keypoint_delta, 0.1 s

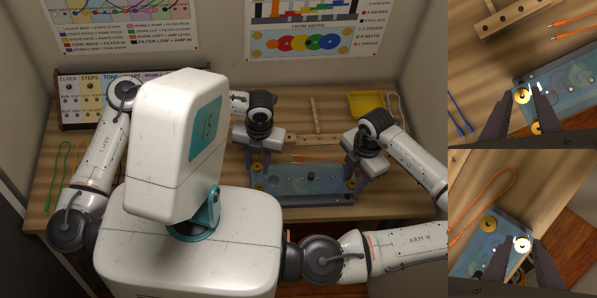R 312 1083 632, 0 100 0, 47 0 -88, 36. L 60 1083 692, 0 100 0, 96 0 -28, 36. Base. Camera 1178, -2 82 57, 100 3 0

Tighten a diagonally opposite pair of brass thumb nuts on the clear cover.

R500500500480500483520500518 L501500499500500527498500475
